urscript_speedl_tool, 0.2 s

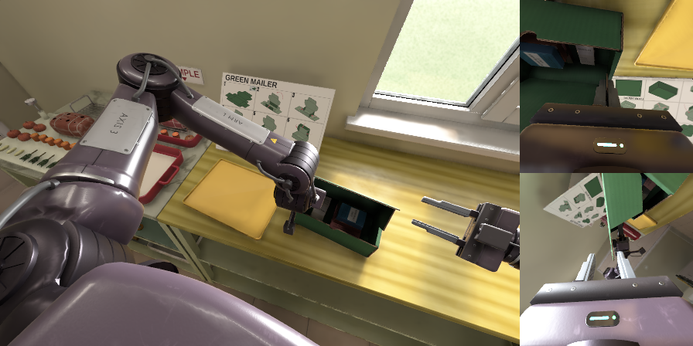R 342 386 226, -75 20 63, -39 63 -67, 40. L 138 504 369, 33 74 58, -88 2 48, 2. Base. Head 30 49. Camera 1475, 0 75 66, 100 0 0

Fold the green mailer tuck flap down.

speedl(in_tool([-0.004, -0.003, 0.006, -0.04, -0.02, -0.05]), a=5) # right
rq_move(162) # right
speedl(in_tool([0.000, 0.000, 0.000, 0.00, 0.00, 0.00]), a=5) # left
rq_move(255) # left
set_base([0.000, 0.000, 0.00])
set_head([0.00, 0.00])
